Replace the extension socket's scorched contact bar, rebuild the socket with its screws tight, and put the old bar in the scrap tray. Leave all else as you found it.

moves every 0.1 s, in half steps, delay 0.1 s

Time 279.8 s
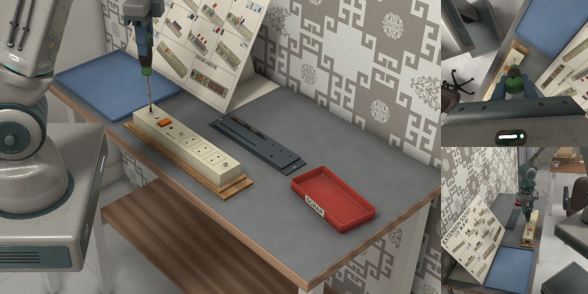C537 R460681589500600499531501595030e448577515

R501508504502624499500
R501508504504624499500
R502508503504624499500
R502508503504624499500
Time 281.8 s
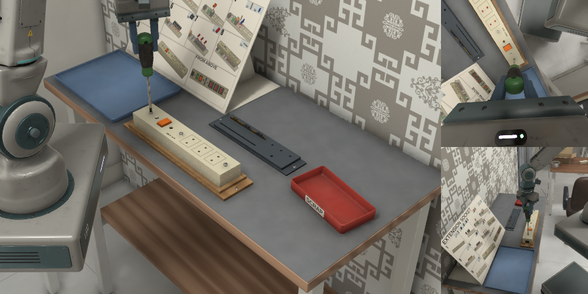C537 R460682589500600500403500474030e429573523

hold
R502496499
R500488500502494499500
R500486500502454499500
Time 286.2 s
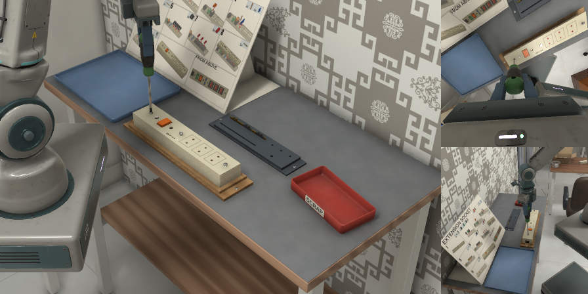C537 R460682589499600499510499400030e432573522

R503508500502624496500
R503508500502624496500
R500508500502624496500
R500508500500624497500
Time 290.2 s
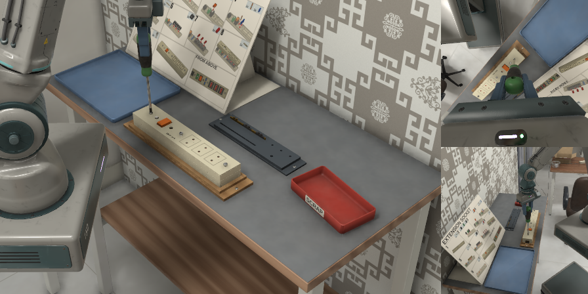C537 R460682589500600500510500599030e443575517

R501508504502624499500
R502508503504624499500
R502508503504624499500
R502508503504624499500
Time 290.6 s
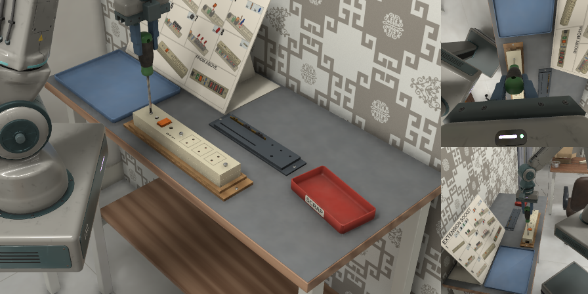C537 R460682589500600499583501556030e438574519

R502508503503624498500
R502508503503624498500
R502508503503624498500
R504508502503624498500
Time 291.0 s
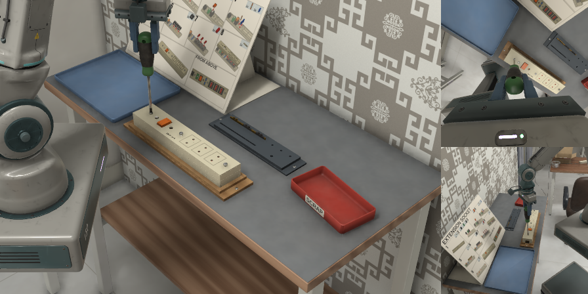C537 R461682589499600498593500463030e434574522

R503508500505624497500
R503508500505624497500
R501508502502624496500
R502508503502624496500
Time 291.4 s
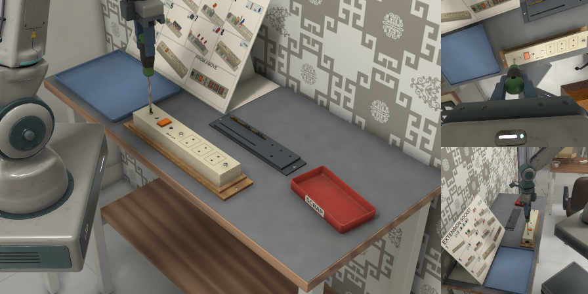C537 R460682588499600499541500409030e432573522

R501508502502624496500
R502508499503624498500
R502508499503624498500
R501508502500624497500
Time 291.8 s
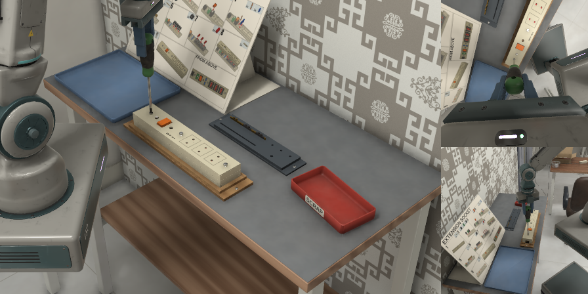C537 R460682588499600500457499410030e430573523

R500508503500624497500
R500508500500616497500
R500508500502576499500
hold
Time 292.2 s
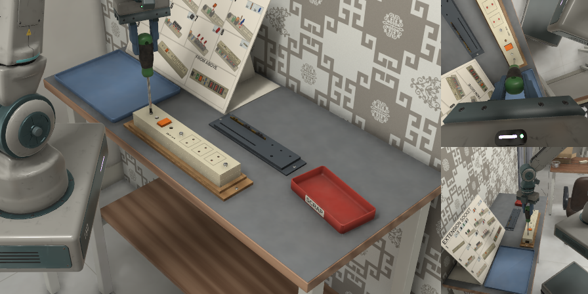C537 R460682588500600500405500470030e428573524

hold
hold
R500496500
R502488499500494500500
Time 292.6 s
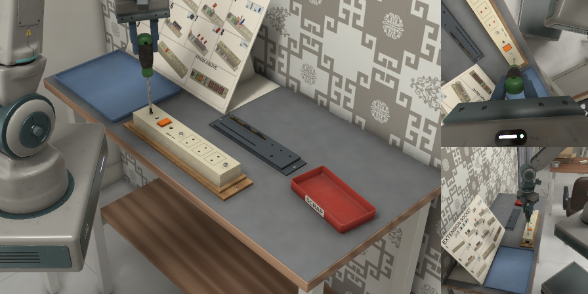C537 R460682588500600500403500475030e428573524

R502486499500454500500
R502492499502408499500
R503498500502386499500
R503500500500380500500
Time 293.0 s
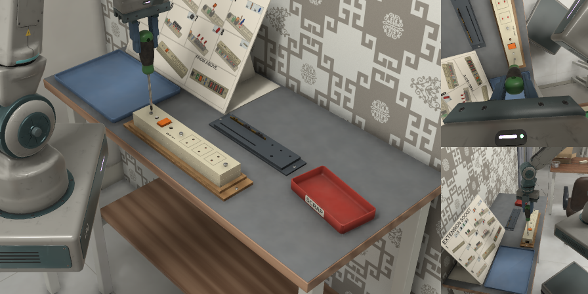C537 R461680588501600500430501429030e428572522

R500500500498380501500
R501500502498380501500
R501500502500380500500
R503500500500378500500
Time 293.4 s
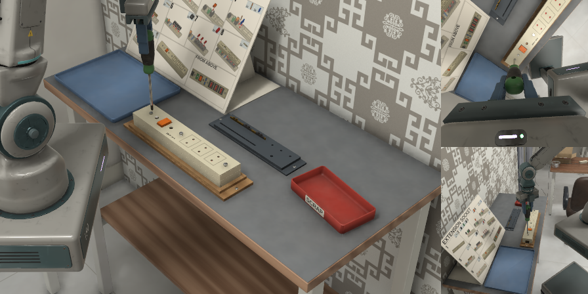C537 R461680589500600500498500400030e429572522

R500500500500378500500
R501500502500380500500
R500500503500380500500
R498498501498380501500
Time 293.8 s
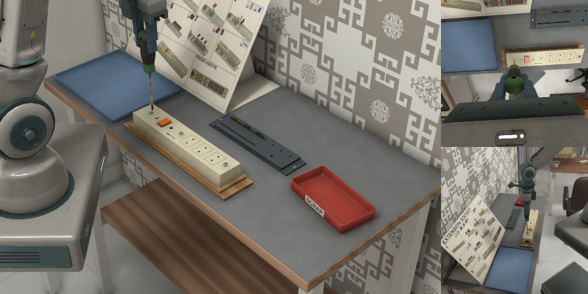C537 R461680589500600500582500443030e432573521

R498498501498380501500
R500500500500378500500
R500500500500378500500
R497500500500380500500
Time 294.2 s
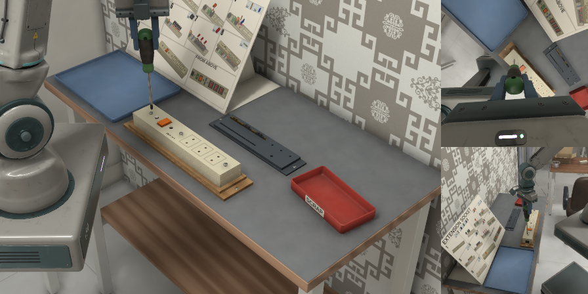C537 R461680589500600500599500516030e433573520

R497500500500380500500
R499500498500380500500
R499500498498380501500
R499500498498380501500
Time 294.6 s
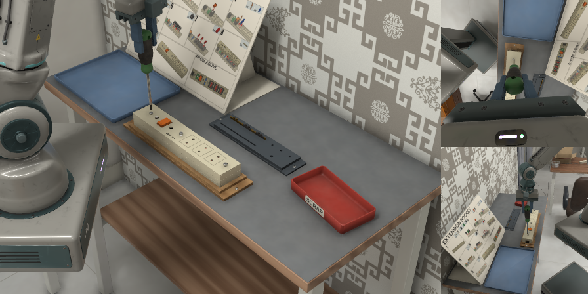C537 R460680589500600500552500585030e436573519

R499502498500378500500
R498506497501386502500
R499512498500428500500
R500514500500472500500
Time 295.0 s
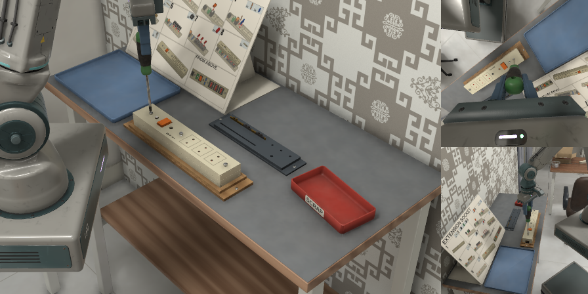C537 R460681589500600500471500596030e441575517

R498510501
hold
hold
R501508502501550502500
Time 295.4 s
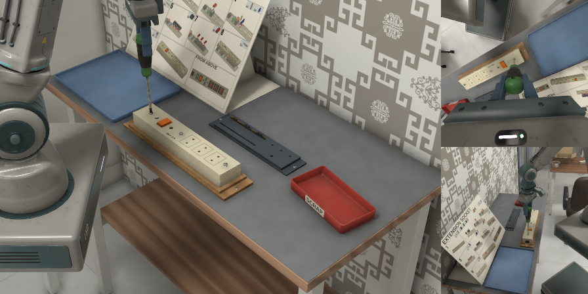C537 R460682589500600500468500595030e442575517

R501508502501598502500
R500508503502620499500
R500508503502622499500
R502508503503624500500
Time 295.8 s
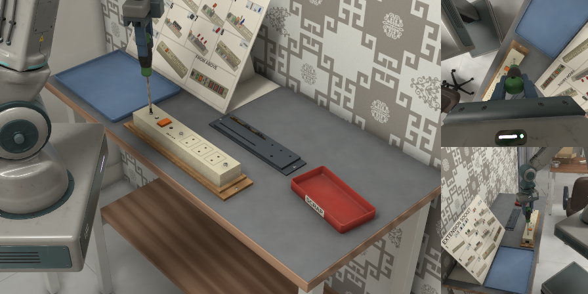C537 R460682589501600499531501595030e439574519

R502508503503624500500
R502508503504624499500
R501508504503624498500
R502508503504624499500
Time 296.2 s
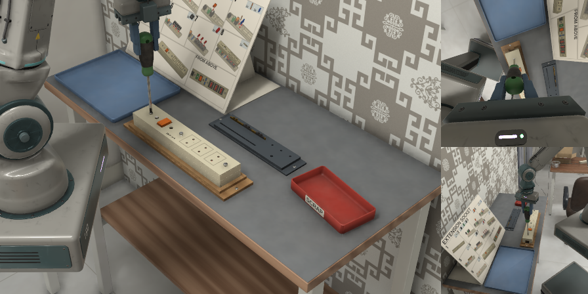C537 R460682589500600498596501527030e435574521

R502508503504624499500
R502508503505624497500
R502508503505626497500
R504508502503626498500
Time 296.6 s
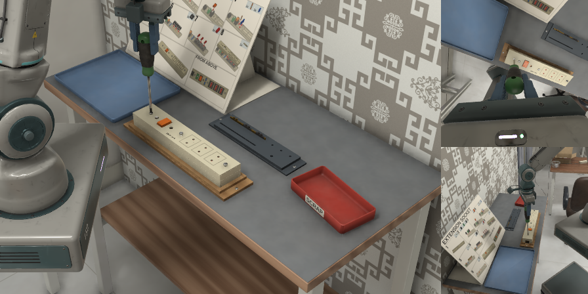C537 R460682589500600498589499454030e433573522

R504508502503622498500
R503508500503596498500
R501508502503566498500
R501500502500472500500
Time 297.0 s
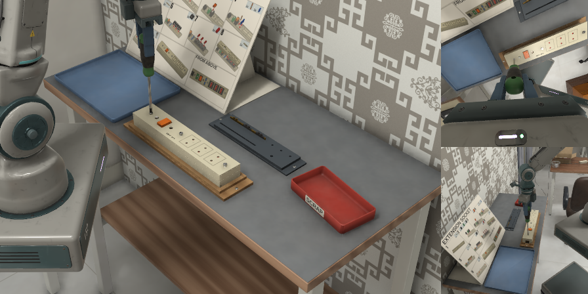C537 R460682588499600499533499406030e431573523

hold
hold
hold
hold
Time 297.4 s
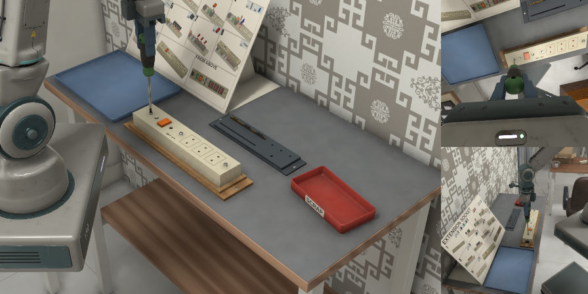C537 R461682589499600498552499414030e431573523

R501498502500508500500
R500496500500514500500
R500488500502510499500
R499480498502502499500
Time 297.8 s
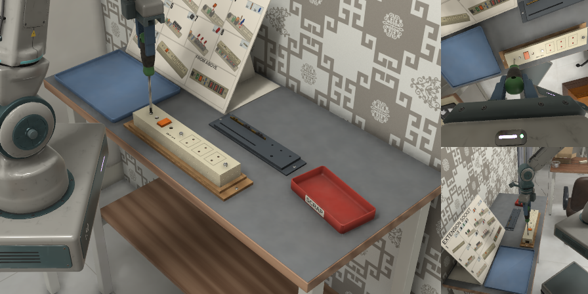C537 R461681589499600498546499411030e431573522

R502470496500488500500
R509468491500468500500
R516478481500436500500
R523490474500410500500
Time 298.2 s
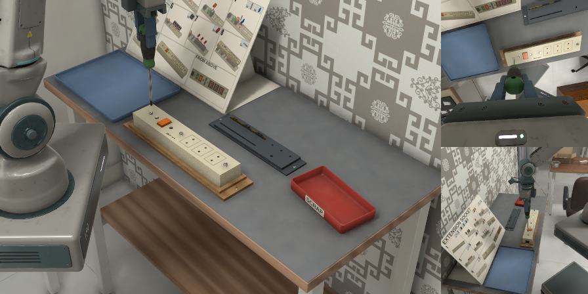C537 R462675587500600499566499425030e429572519

R526498472500394500500
R526502472500390500500
R525500470500388500500
R525500470501388502500
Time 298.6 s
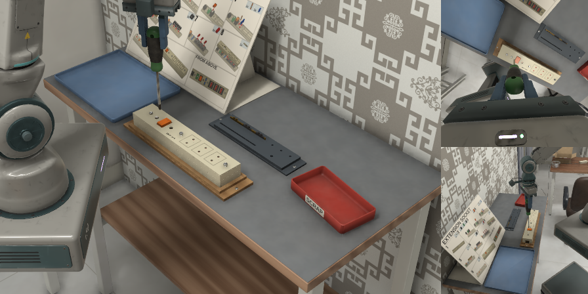C537 R468675581501600499600499493030e429571516

R525500470501390502500
R526500472500390500500
R525498473500388500500
R524500471501388502500
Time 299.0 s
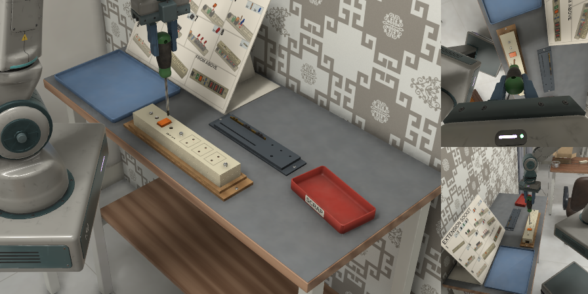C537 R472675575501600500581500559030e429571513

R525500470501390502500
R524500471500394500500
R520498476500412500500
R514500482498436501500
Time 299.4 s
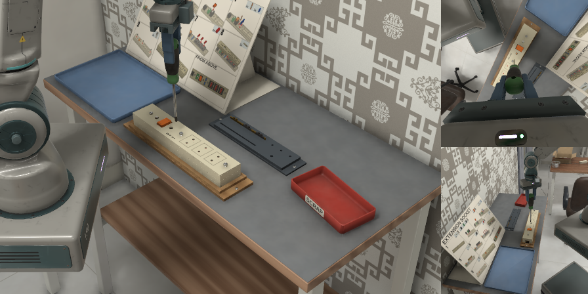C537 R477675569500600500518500598030e429570511

R509502491498464501500
R503504498
R500504500
hold
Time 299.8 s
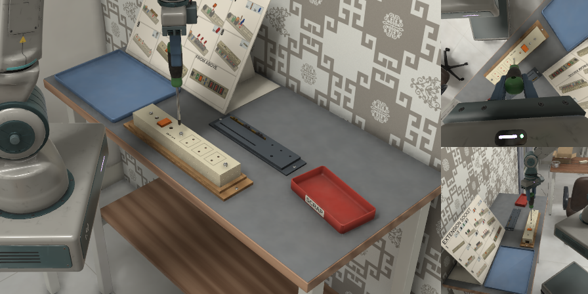C537 R479676568499600499495501600030e430571511

hold
hold
R502508499502500499500
R503518498
R503524498
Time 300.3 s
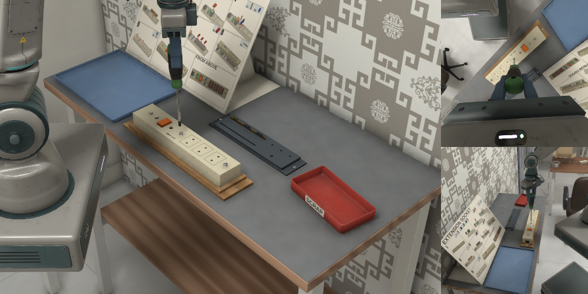C537 R479678567500600500495500600030e431571511

R502522499
R500520500
R499516498
R500512500
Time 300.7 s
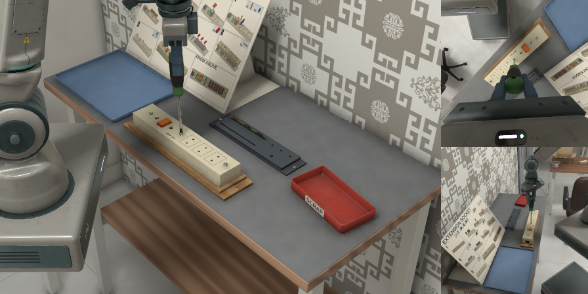C537 R479681567500600500495500600030e433571512

hold
hold
R501510502500548500500
R501510502502596499500
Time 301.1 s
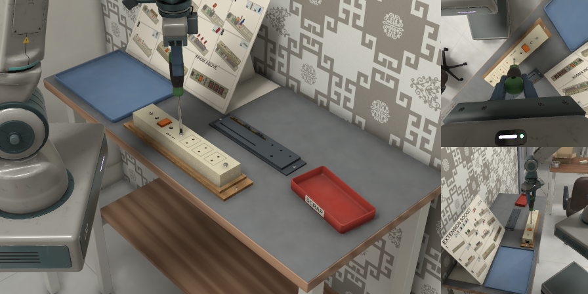C537 R479681567500600500498500600030e433571512

R501508502502620499500
R502508503502622499500
R502508503502622499500
R502508503502622499500
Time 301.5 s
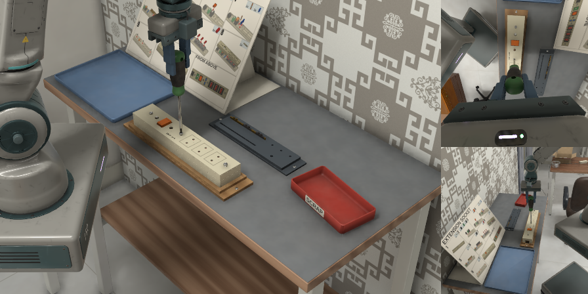C537 R479681567500600499573501568030e432571513

R504508502503622498500
R504508502503622498500
R504508502503622498500
R504508502503624498500
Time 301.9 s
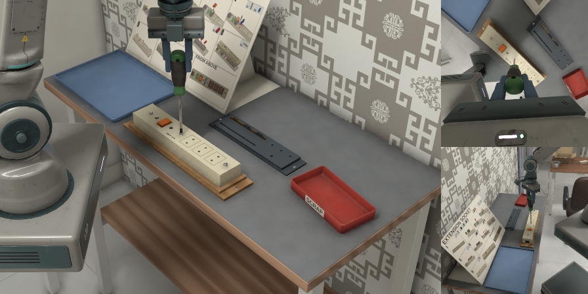C537 R479681567499600499599501488030e432571514

R506508501502624496500
R506508501502622496500
R504508499502622496500
R504508499502622496500
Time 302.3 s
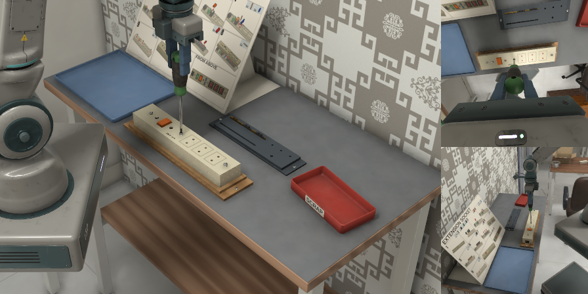C537 R480681567498600499545500411030e431571515

R504508499501622494500
R504508499499622496500
R502508499499622496500
R500508497499622496500
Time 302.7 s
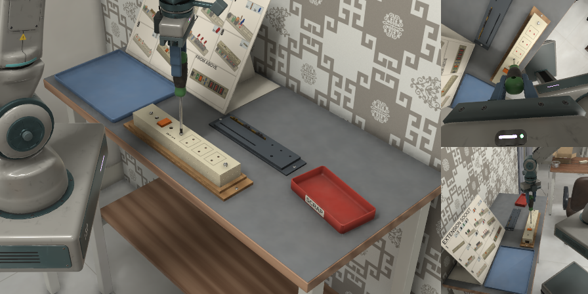C537 R480681567498600499461499408030e430571516

R500508497499624496500
R500508497499624496500
R502508499499622498500
R502508499499614498500
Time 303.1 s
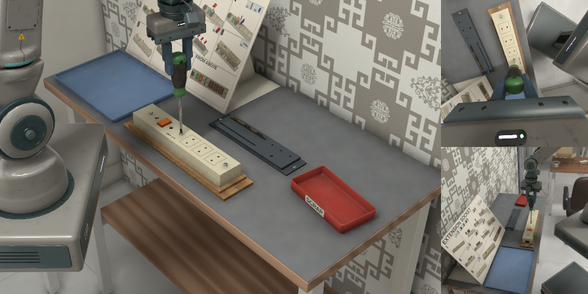C537 R479681566499600500404499471030e429571516

R500508500499574498500
R500508500499530498500
hold
R502508499
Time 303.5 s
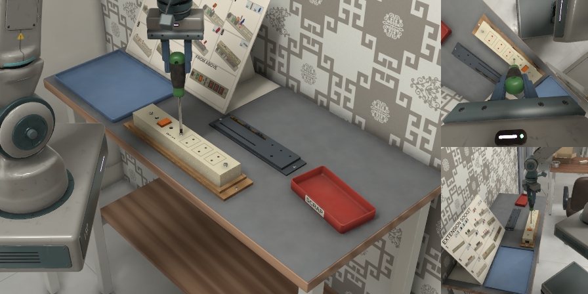C537 R479681567499600500400499503030e428571516

hold
R499498498
R498490501499492498500
R500488500499452498500
R502492499502408499500
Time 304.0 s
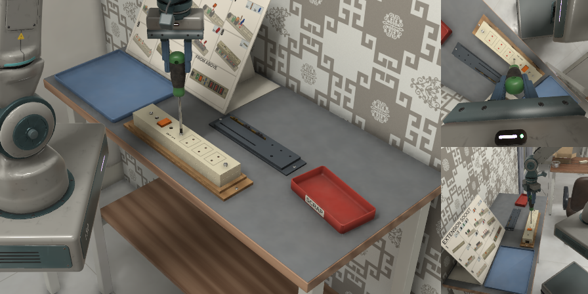C537 R479680567500600500400500497030e427571515

R502498499501386502500
R502498499500380500500
R500498500500380500500
R502500499500380500500
